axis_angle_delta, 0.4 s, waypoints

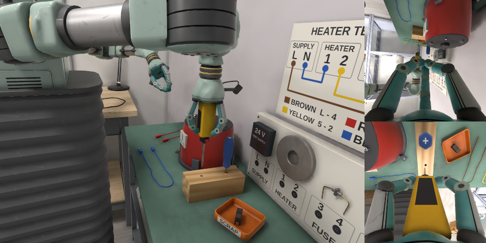R 463 -247 234, 1 1 -100, -60 -80 -1, 41, tips 0 -29 146, 24 16 146, -23 13 146. L 467 94 280, 11 -81 -58, 79 43 -44, 0, tips 0 6 147, 7 -4 148, -8 -4 147. Base. Camera 149 -770 481, 39 85 -35, 92 -40 5

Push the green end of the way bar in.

right position: -3.2 7.8 9.6; rotation: -0.03 0.29 -0.96 5.4; gripper: 2.6; thumb: 0.0 3.1 -1.5; index: -3.5 -2.4 -2.5; middle: 3.4 -2.0 -2.4
left position: -2.6 -14.2 2.9; rotation: -0.70 -0.03 -0.72 26.6; thumb: 0.0 -0.5 -0.2; index: -0.6 0.5 -0.4; middle: 0.5 0.3 -0.3
base: 0.0 0.0 0.0
